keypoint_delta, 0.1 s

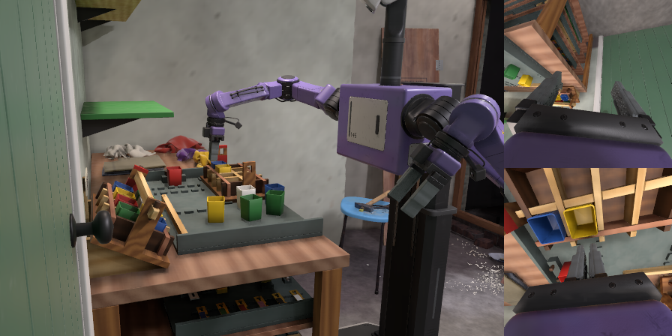R -147 335 1624, -9 100 0, 34 3 -94, 11. L 311 260 837, -57 82 5, -8 0 -100, 94. Base. Camera 470, 0 23 97, 100 -1 0

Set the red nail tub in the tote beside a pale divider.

R451504511473496496476496488 L500500500 B500500500
